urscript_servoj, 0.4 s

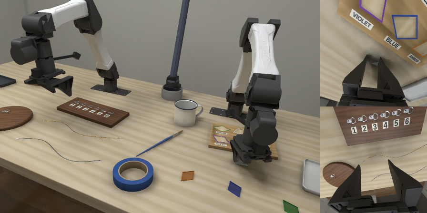R joints -1 26 73 83 87 2, 397 -295 119, -3 5 -100, 6 100 5, 75. L joints -12 24 100 56 90 17, 375 357 12, -1 0 -100, -49 87 0, 32. Camera 1075 344 497, -84 -31 -44, -37 93 4
servoj([-0.0154, 0.4603, 1.2725, 1.4412, 1.5225, 0.0388]) # right
rq_move(0) # right
servoj([-0.2163, 0.4243, 1.7496, 0.9763, 1.5731, 0.2933]) # left
rq_move(146) # left

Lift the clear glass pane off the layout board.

servoj([-0.1675, 0.4143, 1.6311, 1.1087, 1.5775, 0.2891]) # left
rq_move(156) # left
